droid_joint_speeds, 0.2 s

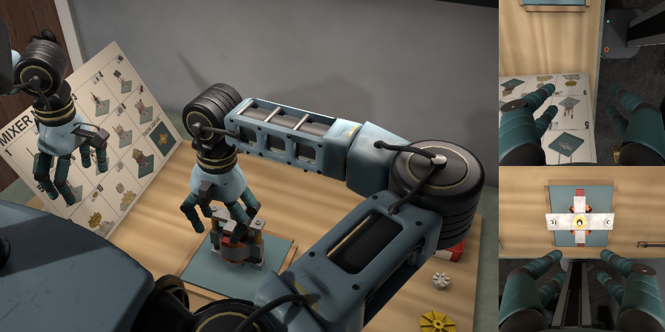R joints 100 36 -95 116 -82 87 -9, 395 -81 189, 0 0 -100, -5 -100 0, 52, tips 19 -35 130, 19 34 131, -19 31 131, -19 -32 131. L joints 103 59 -94 124 -80 92 -119, 391 194 215, 1 -1 -100, -100 6 -1, 74, tips 18 45 131, 19 -45 131, -19 -45 131, -19 45 131. Torso joints 754. Base. Camera -116 -324 780, 72 27 -64, 34 -94 -1

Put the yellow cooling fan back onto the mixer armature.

[0.04, 0.72, 0.07, 0.20, 0.04, 0.16, -0.74, 0.50, 0.000, 0.000, 0.000, 0.000, 0.000, 0.000, 0.000, 0.000, 0.000, 0.000, 0.000, 0.000, 0.00, -0.01, 0.00, 0.00, 0.00, 0.00, 0.01, 0.33, 0.000, 0.000, 0.000, 0.000, 0.000, 0.000, 0.000, 0.000, 0.000, 0.000, 0.000, 0.000, 0.000, 0.000, 0.000, 0.00]
